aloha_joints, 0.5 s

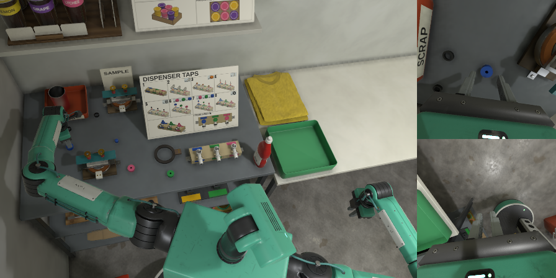R joints 68 85 -75 115 -94 85 -77, 451 -477 168, -1 0 -100, -95 -30 0, 17. L joints 47 85 -68 62 -83 70 -70, 427 809 58, 0 -1 -100, -71 -70 0, 48. Torso joints 727. Base. Camera -205 86 1453, 53 6 -85, 28 -96 10
[0.812, 1.476, -1.180, 1.081, -1.445, 1.218, -1.230, 0.44, 1.190, 1.486, -1.306, 2.014, -1.644, 1.482, -1.345, 0.15, 0.727, 0.000, 0.000, 0.000]

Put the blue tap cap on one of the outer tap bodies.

[0.783, 1.461, -1.192, 1.059, -1.426, 1.176, -1.241, 0.44, 1.190, 1.485, -1.306, 2.014, -1.644, 1.482, -1.345, 0.15, 0.726, 0.000, 0.000, 0.000]
